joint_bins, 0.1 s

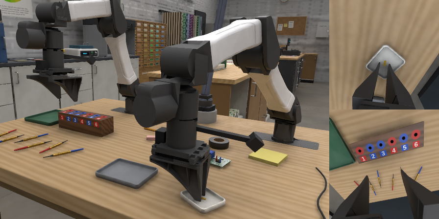R joints 1 22 78 78 90 2, 398 -293 121, 4 0 -100, 1 100 1, 75. L joints 14 52 54 75 89 -71, 521 225 16, 0 -1 -100, 100 8 0, 19. Camera 961 411 293, -83 -51 -24, -53 85 2

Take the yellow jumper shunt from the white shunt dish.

128 128 128 128 128 128 255 128 128 128 128 128 128 56
